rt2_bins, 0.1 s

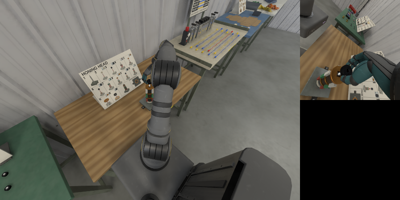R 362 -268 230, 0 -1 -100, 37 93 0, 29, tips 13 17 104, 20 59 105, 4 58 105. Base. Camera -9 105 720, 42 -43 -80, -72 -70 0

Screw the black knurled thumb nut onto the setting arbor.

0 128 127 126 128 128 128 210 128 128 128 128 128 128 128 128 128 128 128 128
